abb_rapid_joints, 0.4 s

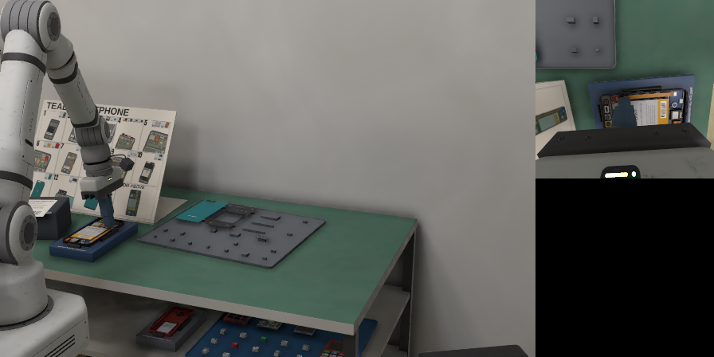R joints -14 25 119 -12 38 -69, 502 80 850, 0 -13 -99, -100 -4 0, 0. Torso joints 432. Base. Camera -952 -996 1539, 87 39 -31, 41 -91 -1
MoveAbsJ [-13.9,25.4,118.5,-11.8,38.3,-69.0], vmax, fine, tool0;
g_MoveTo 0.0;
Set_torso [432.4];
Set_base [0.0,0.0,0.0];

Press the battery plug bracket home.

MoveAbsJ [-14.0,26.3,118.4,-12.7,37.8,-68.0], vmax, fine, tool0;
Set_base [0.1,0.0,0.0];
